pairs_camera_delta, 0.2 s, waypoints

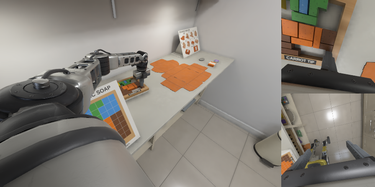R 413 119 27, 0 74 67, 66 50 -56, 110. L 8 -68 751, 1 74 68, 84 -37 39, 0. Base. Head 49 42. Camera 499, 0 -74 -67

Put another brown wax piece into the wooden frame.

R: position x=+0 y=+0 z=+0 | L: position x=+0 y=+2 z=+2 rotation rx=-0.1 ry=-0.1 rz=+0.0 | base forward=+0 left=+0 turn_left=+0.0 | head pan=-0.1 tilt=+0.0
